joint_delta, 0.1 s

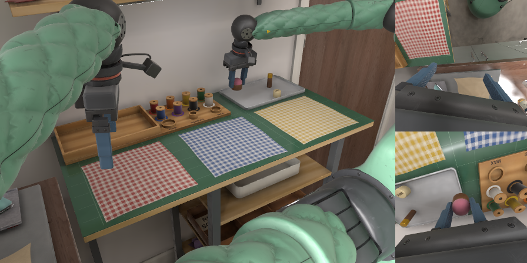R joints 112 37 -104 104 -83 82 -113, 785 -104 89, 18 -1 -98, 2 100 0, 38. L joints 36 120 -6 135 126 -95 105, 378 470 253, 3 8 -100, -94 34 0, 110. Torso joints 514. Base. Camera -142 564 574, 75 -40 -52, -49 -87 -4

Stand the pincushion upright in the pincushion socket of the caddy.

R493457512489501500533496 B500500500
